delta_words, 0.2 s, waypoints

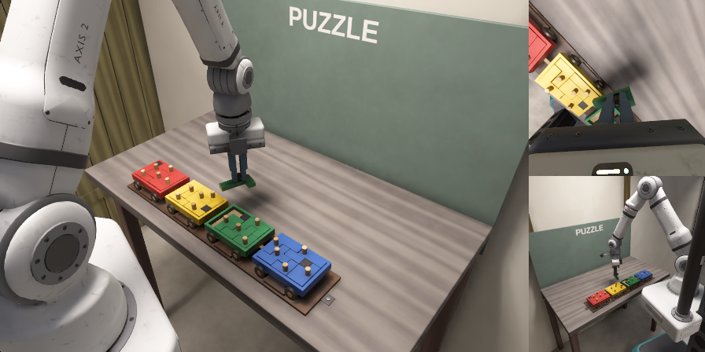R -72 495 697, 0 100 0, 98 0 21, 8. Base. Camera 589, -2 58 81, 100 3 0

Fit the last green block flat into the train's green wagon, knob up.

R left 18 near 51 ccw 15 close 8 B500500500
